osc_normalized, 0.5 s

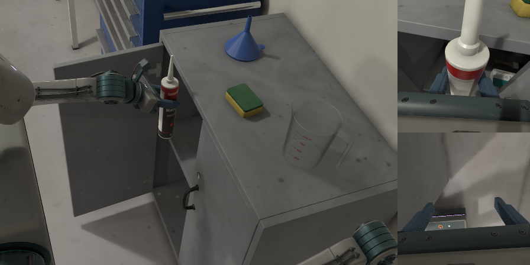R 724 -239 836, 0 0 -100, 0 -100 0, 110. L 551 426 848, 86 11 -49, 13 -99 0, 48. Camera 147 -521 1853, 32 59 -74, 93 -36 11

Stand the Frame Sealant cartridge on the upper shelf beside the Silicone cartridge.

[0.000, -0.002, 0.000, 0.000, 0.000, -0.001, -1.00, 0.039, 0.047, -0.718, -0.003, -0.001, -0.041, 0.31]
